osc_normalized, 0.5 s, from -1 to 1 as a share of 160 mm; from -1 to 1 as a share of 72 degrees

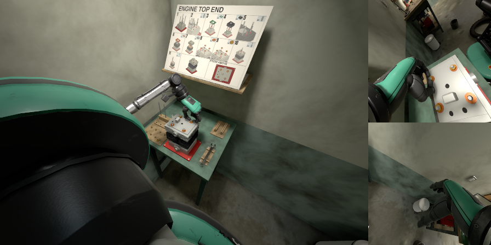R 378 -440 493, 0 0 -100, 100 0 0, 96, tips 15 -12 123, 21 106 124, 4 106 125, -13 107 122, -28 104 102. L 422 339 187, 1 0 -100, -25 97 0, 2, tips 17 -34 106, 18 -58 108, 7 -45 62, -10 -42 56, -22 -42 51. Base. Head 43 45. Camera 64 55 640, 51 48 -71, 68 -73 -1

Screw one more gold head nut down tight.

[0.000, 0.000, 0.000, 0.000, 0.000, 0.000, -1.00, 0.000, 0.000, 0.000, 0.000, 0.000, 0.000, 0.000, 0.000, 0.000, 0.000, 0.000, 0.000, 0.000, 0.000, 0.000, 0.000, 0.000, 0.000, 0.000, 0.000, 0.000, 0.83, -0.002, 0.054, 0.012, -0.008, -0.065, 0.022, 0.000, 0.000, 0.000, 0.000, 0.000, 0.000, 0.000, 0.000, 0.000, 0.000, 0.000, 0.000, 0.000, 0.000]
